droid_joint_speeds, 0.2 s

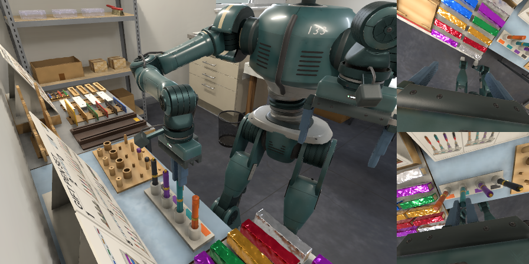R joints 70 27 -75 93 -108 96 -102, 475 -93 940, 0 0 -100, -26 -96 0, 15. L joints 107 54 -91 121 -75 96 -112, 371 200 1101, 0 0 -100, 0 -100 0, 110. Torso joints 439. Base. Camera 837 224 1355, -70 -51 -51, -60 80 2

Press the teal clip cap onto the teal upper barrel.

[-0.05, 0.00, -0.03, -0.03, -0.05, -0.06, -0.02, 1.00, 0.00, 0.00, 0.00, 0.00, 0.00, 0.00, 0.00, 0.00, 0.000, 0.000, 0.000, 0.00]
